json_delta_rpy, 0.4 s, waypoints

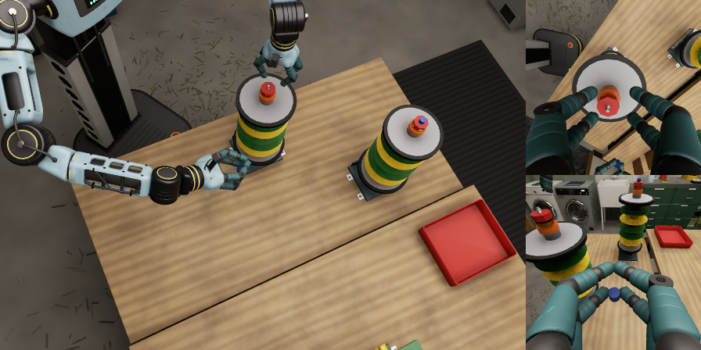R 626 -132 402, 41 80 -44, 89 -45 0, 0, tips 19 -6 130, 19 7 130, -19 15 131, -19 -13 131. L 564 110 466, 0 0 -100, 98 18 0, 37, tips 19 27 131, 19 -27 131, -19 -27 131, -19 26 131. Base. Camera 868 -559 1589, -14 34 -93, 82 57 8

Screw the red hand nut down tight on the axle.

{"right": {"position": {"x": -33.1, "y": 101.7, "z": 36.8}, "rotation": {"roll": 0.0, "pitch": 0.1, "yaw": 15.3}, "thumb": {"thumb_x": 0.0, "thumb_y": 2.3, "thumb_z": -0.2}, "index": {"index_x": 0.0, "index_y": -3.2, "index_z": -1.6}, "middle": {"middle_x": 0.0, "middle_y": -6.8, "middle_z": -1.9}, "ring": {"ring_x": 0.0, "ring_y": 6.0, "ring_z": -2.1}}, "left": {"position": {"x": 13.0, "y": 105.3, "z": 1.9}, "rotation": {"roll": 0.0, "pitch": 0.2, "yaw": 0.3}, "thumb": {"thumb_x": -0.2, "thumb_y": -0.4, "thumb_z": -0.3}, "index": {"index_x": 0.0, "index_y": 0.1, "index_z": 0.6}, "middle": {"middle_x": 0.0, "middle_y": 0.8, "middle_z": 0.3}, "ring": {"ring_x": 0.0, "ring_y": -0.4, "ring_z": 0.6}}, "base": {"forward": 0.1, "left": 0.0, "turn_left": 0.0}}
